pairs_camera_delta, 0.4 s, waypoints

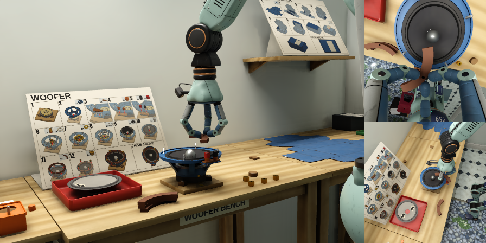R 61 40 975, 2 99 14, 95 -6 32, 17, tips 0 -20 133, 12 8 131, -13 8 131. Base. Camera 321, -3 -99 -14

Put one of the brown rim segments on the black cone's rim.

position x=+50 y=+10 z=+36 rotation rx=+1.2 ry=+31.1 rz=+3.9 grip=-15 thumb thumb_x=+0 thumb_y=+4 thumb_z=-2 index index_x=+0 index_y=-4 index_z=-1 middle middle_x=+0 middle_y=-3 middle_z=-1 | base forward=+0 left=+0 turn_left=+0.0
